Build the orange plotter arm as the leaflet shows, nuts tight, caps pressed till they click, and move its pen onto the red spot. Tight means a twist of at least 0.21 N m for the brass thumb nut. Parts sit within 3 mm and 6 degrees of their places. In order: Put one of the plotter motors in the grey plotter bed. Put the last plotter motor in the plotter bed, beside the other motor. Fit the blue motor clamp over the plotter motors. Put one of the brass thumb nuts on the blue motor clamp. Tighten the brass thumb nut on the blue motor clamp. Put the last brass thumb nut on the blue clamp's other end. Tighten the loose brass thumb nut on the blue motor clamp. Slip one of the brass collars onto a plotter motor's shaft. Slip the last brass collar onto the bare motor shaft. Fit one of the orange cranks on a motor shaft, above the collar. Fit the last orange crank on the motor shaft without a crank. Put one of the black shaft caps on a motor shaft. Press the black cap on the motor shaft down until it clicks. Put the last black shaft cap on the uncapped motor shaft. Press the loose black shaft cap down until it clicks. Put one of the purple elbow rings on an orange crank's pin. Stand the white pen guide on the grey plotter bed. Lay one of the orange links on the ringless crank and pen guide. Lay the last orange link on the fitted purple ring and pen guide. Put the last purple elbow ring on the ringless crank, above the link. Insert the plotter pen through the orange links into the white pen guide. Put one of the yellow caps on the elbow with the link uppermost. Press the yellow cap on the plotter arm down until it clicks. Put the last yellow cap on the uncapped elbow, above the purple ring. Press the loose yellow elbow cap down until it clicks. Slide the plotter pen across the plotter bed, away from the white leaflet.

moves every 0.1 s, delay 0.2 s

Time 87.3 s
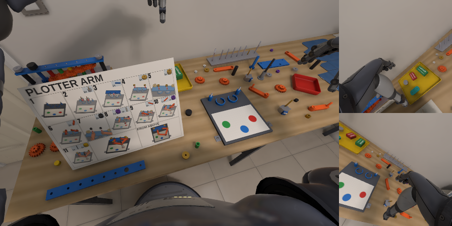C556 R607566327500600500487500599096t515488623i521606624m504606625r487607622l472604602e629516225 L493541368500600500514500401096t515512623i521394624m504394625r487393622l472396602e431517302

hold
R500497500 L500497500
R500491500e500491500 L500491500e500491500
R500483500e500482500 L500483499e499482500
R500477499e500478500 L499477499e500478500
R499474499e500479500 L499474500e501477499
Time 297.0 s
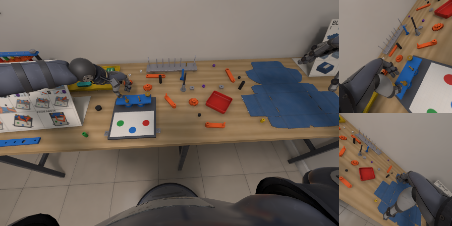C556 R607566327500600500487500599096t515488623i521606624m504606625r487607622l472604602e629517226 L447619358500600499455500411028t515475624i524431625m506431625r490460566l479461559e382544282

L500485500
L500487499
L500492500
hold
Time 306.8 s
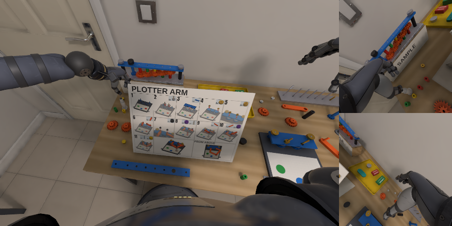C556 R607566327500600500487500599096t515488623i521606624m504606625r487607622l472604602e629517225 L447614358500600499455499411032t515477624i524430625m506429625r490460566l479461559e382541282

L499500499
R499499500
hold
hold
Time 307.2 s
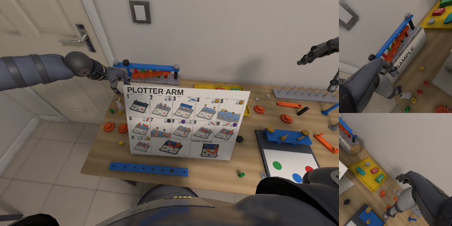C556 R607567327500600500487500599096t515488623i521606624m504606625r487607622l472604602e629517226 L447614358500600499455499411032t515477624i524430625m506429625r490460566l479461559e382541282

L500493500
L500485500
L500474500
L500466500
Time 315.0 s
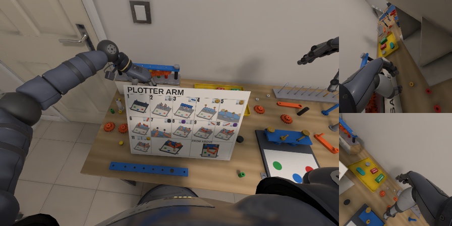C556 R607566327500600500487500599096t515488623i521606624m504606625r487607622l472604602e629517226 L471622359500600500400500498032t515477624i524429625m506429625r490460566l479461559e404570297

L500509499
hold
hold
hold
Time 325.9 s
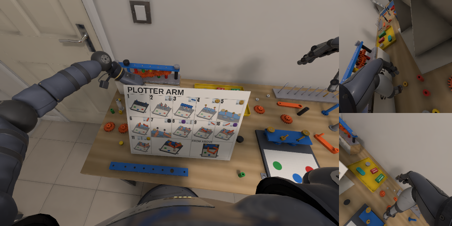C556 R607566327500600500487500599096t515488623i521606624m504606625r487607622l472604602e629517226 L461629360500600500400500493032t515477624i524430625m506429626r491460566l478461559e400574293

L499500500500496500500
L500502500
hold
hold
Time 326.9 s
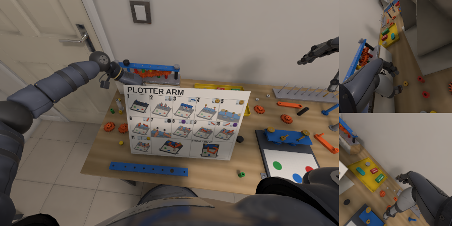C556 R607566327500600500487500599096t515488623i521606624m504606625r487607622l472604602e629517226 L461629360500600500401500485032t515477624i524430625m506429626r491460566l478461559e398573292

L500521501500500499500
L499524500
L499525500
L500521500
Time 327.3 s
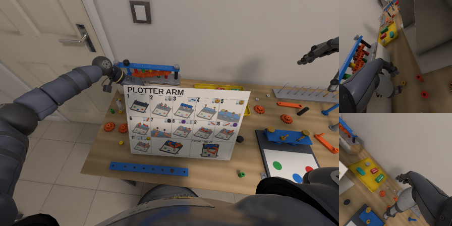C556 R607566327500600500487500599096t515488623i521606624m504606625r487607622l472604602e629517226 L461635361500600500401500485032t515477624i524430625m506429626r491460566l478461559e400576292

L500516499
L500509500
L500505500
hold
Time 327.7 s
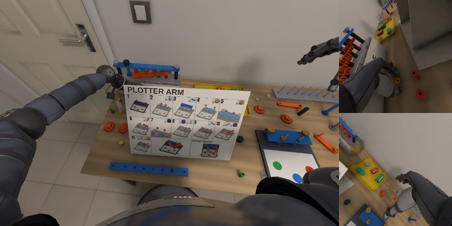C556 R607566327500600500487500599096t515488623i521606624m504606625r487607622l472604602e629517226 L461645361501600500401501485032t515477624i524430625m506429626r491460566l478461559e402581292

Lt499500500
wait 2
L499502500t499495500i500505500m500505500
L499501500
Li500505500m500505500
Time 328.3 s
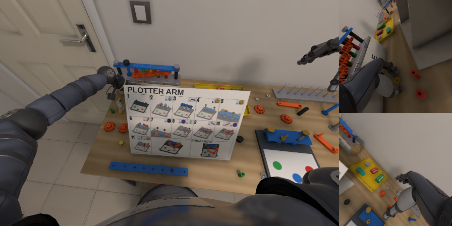C556 R607566327500600500487500599096t515488623i521606624m504606625r487607622l472604602e629517226 L461645361500600500401500485032t516477624i524430625m506430625r491460566l478461559e402581292

Lt500495500i500505500m500505500
Lt500495500i500505500m500505500
Lt500495500i500506500m500505500
Lt500494500i500506500m500505500
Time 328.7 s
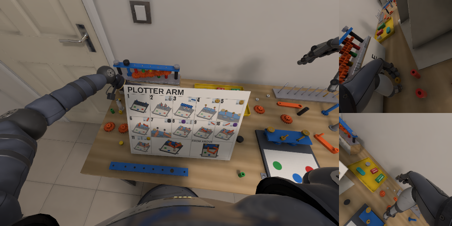C556 R607566327500600500487500599096t515488623i521606624m504606625r487607622l472604602e629517226 L461645361500600500401500485023t515474625i524436626m506436626r491460566l478461559e402581292

Lt500494500i500506500m500505500
Lt500493500i500506500m500505500
Lt500497499i500501499m500506499
Lt500493498i499503499m500502499
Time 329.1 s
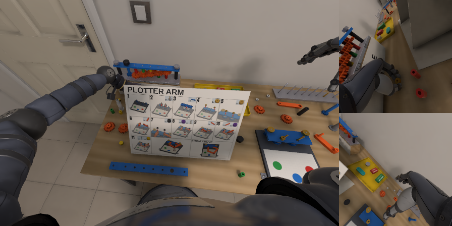C556 R607566327500600500487500599096t515488623i521606624m504606625r487607622l472604602e629517226 L461645361500600500401500485013t515471625i524443626m506442626r491460566l478461559e402581292

L500500500t501487496i499505498m500503498r499500498l500500498
L500494499t501481494i498507497m500505496r500500497l501500497
L500485500i498508497m500507496r500500497
L500471500r500500497l501499497
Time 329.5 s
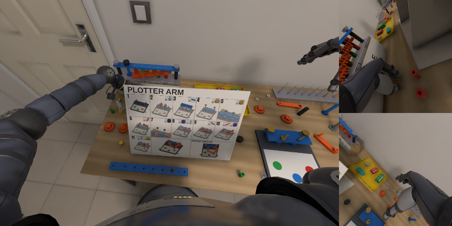C556 R607566327500600500487500599096t515488623i521606624m504606625r487607622l472604602e629517226 L461645361500600500401500485011t515469625i524444626m506443626r490460566l478461559e402581292

L499458499500499500500t500485496r500500497
L495452498500497500500i498509497r500500497l500500498
L490452497500495500500r500500497l500500498
L481458494500491500500
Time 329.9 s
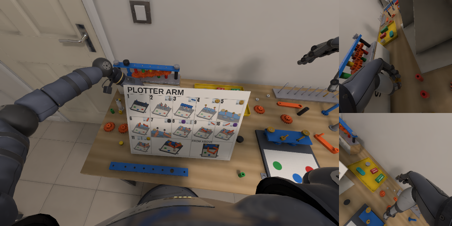C556 R607566327500600500487500599096t515488623i521606624m504606625r487607622l472604602e629517226 L461633361500600500401500485009t516467624i524444626m507443625r490460561l479460555e399575292

L473468492500488500500r500499497l500499498
L471483491499487500500
L475496492499488500500
L485502495500493500500r499499499l500499499
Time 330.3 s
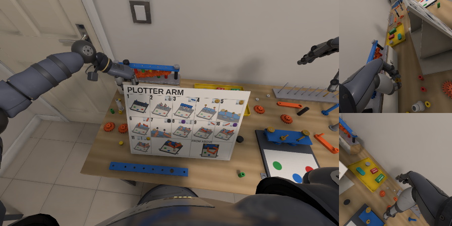C556 R607566327500600500487500599096t515488623i521606624m504606625r487607622l472604602e629517226 L452614358500600501404500472009t516467625i524444626m507443625r490460558l479460553e388566286

L494504499500497500500
hold
L500501500r500499499l500500499
hold
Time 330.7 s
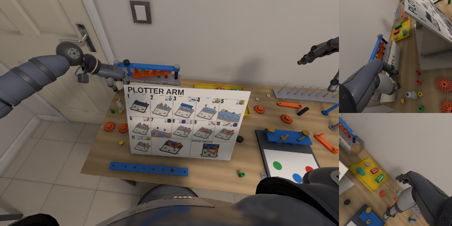C556 R607566327500600500487500599096t515488623i521606624m504606625r487607622l472604602e629517226 L445614356500600500408500460009t516467625i524444626m507443625r490458557l478458552e383565281

hold
B500500502
B500500508
B500500517
B500500527
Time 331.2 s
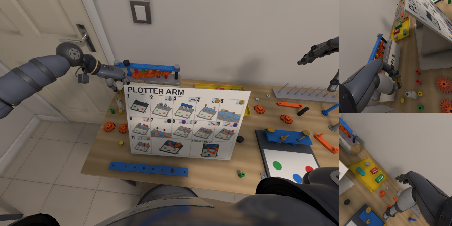C556 R607566327500600500487500599096t515488623i521606624m504606625r487607622l472604602e629517226 L445614356500600500408500460009t516467625i524444626m507443625r490458556l478458551e383565281

L498500500 B500500535
R498499501 B500500542
L499500499 B500500549
L499500499 B500500557
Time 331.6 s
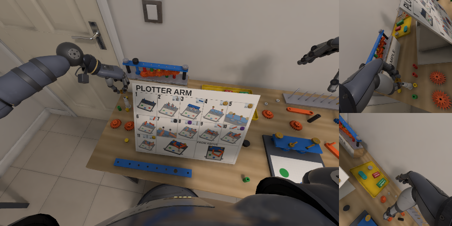C556 R607566327500600500487500599096t515488623i521606624m504606625r487607622l472604602e629517226 L445614356500600500408500460009t516467625i524444626m507443625r490458556l478458551e383565281

B500500563
R499500500 B500500567
B500500571
R499500500 B500500575
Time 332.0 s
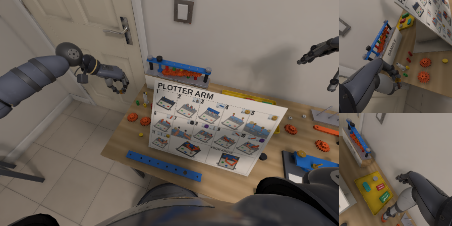C556 R607566328500600500487500599096t515488623i521606624m504606625r487607622l472604602e629517226 L445614356500600500408500460009t516467625i524444626m507443625r490458556l478458551e382565281

B500500578
B500500580
L499500499 B500500580
B500500579
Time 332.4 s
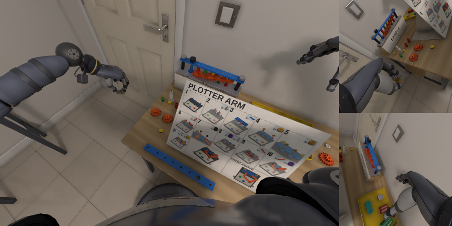C556 R607566328500600500487500599096t515488623i521606624m504606625r487607622l472604602e629517226 L445614356500600500408500460009t516467625i524444626m507443625r490458556l478458551e382565281

B500500578
B500500576
B500500572
B500500568
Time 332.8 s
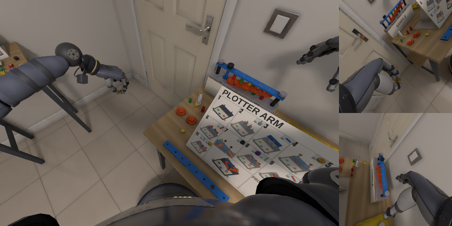C556 R607566328500600500487500599096t515488623i521606624m504606625r487607622l472604602e629517226 L445614356500600500408500460009t516467625i524444626m507443625r490458556l478458551e382565280

L501500500 B500500562
B500500556
R501500499 B500500550
B500500543
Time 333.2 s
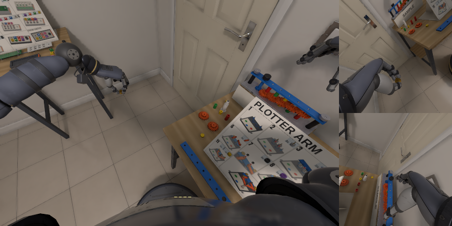C556 R607566328500600500487500599096t515488623i521606624m504606625r487607622l472604602e629517226 L445614356500600500408500460009t516467625i524444626m507443625r490458556l478458551e382566280

B500500534
L501499500 B500500526
R501500499 B500500517
R502500499 L502500501 B500500509
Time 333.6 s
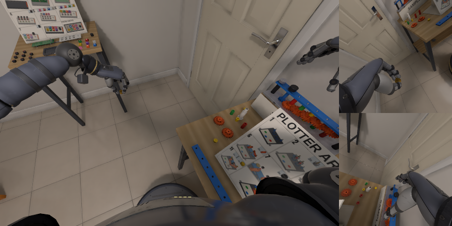C556 R607566328500600500487500599096t515488623i521606624m504606625r487607622l472604602e629517226 L445614356500600500408500460009t516467625i524444626m507443625r490458556l478458551e383566280

B498500502
B494500500
B488500499
B482500499
